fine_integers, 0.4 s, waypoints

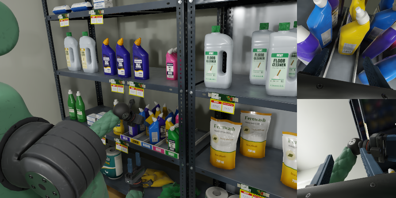R 722 -25 -2, 0 0 100, 99 -16 0, 55. L 924 17 99, 76 -15 -63, -20 -98 0, 72. Base. Camera -236 -583 642, 86 41 -29, 41 -91 -6
72238,-2467,-172,-5,-2,-17298,5526,92382,1707,9900,27466,-2776,13167,7192,0,0,0

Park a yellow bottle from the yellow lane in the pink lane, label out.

72240,-2483,-131,-3,8,-17298,5526,96909,143,10391,27490,-1909,13688,7192,-12,-3,0
